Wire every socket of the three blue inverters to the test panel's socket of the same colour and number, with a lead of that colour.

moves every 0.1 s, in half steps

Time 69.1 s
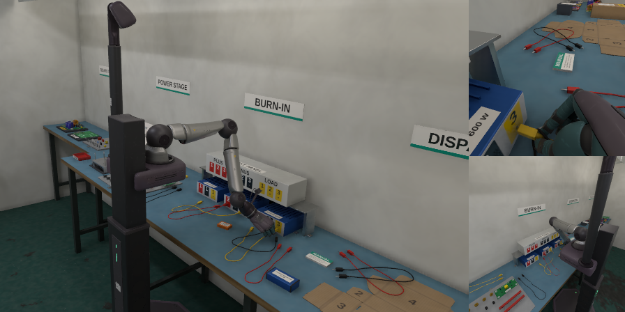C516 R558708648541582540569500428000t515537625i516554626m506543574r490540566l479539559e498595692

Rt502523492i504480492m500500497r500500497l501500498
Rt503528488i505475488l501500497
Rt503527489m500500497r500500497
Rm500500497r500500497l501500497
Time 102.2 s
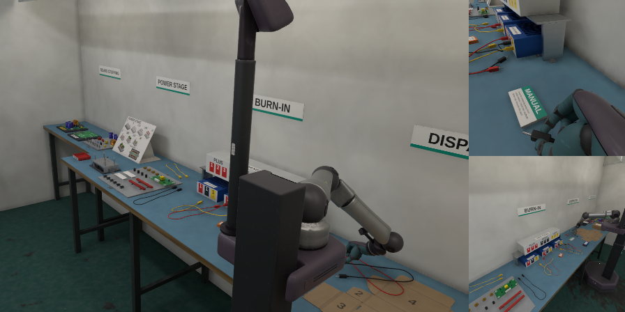C516 R625703584443582498496500600001t515535624i516558625m507544565r491541558l479539553e591608566

R512432498500510500500r499501498
R517406497500516500500
R523384498500520500500m500501499r499501499l500501499e485420508
R525370498500520500500e481412505
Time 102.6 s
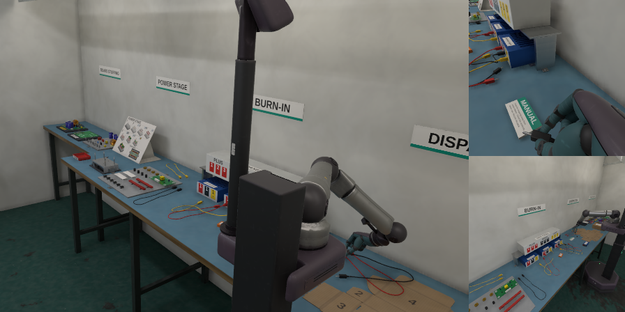C516 R627690585443582502504500600001t515535624i516558625m507544564r490541556l479540551e589598567

R525364498500522500500e477410502
R525360498500522500500r500502499l500501500e476408498
R525360496500522500500e475408494
R525360496500522500500e478410488
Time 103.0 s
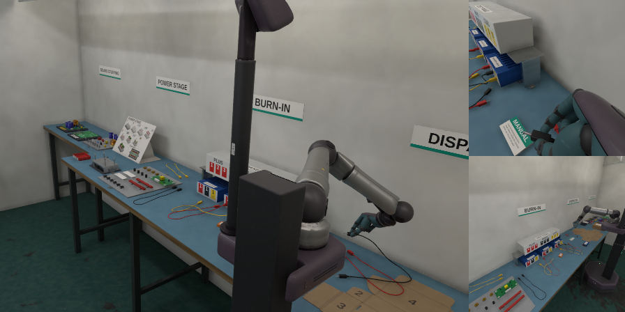C516 R632667585444582509517500599001t515535624i516558625m507545563r490543556l478542551e585583568

R525360496500522500500e474412486
R525360496500522500500e475414482
R525360498500522500500e473418479
R525360498502522500500e474420475
